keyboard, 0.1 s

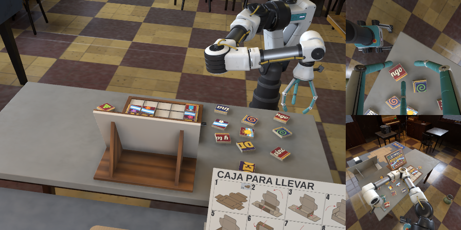R 563 871 1455, 0 100 0, -14 0 -99, 72, tips 0 -42 200, 37 22 199, -37 21 199. Base. Camera 936, 3 54 84, 100 -6 0

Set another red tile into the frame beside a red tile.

> a8 f7 w2 e6
